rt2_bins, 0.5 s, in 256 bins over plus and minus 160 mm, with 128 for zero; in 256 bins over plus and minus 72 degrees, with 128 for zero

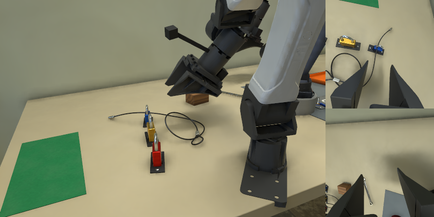R 238 -256 122, 41 12 -91, -45 -84 -31, 75. L 298 185 99, 62 15 -77, 47 -86 21, 50. Camera 67 728 280, 40 -84 -38, -91 -41 -6

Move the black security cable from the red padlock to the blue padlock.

1 128 128 128 128 128 128 0 128 128 128 128 128 128 86
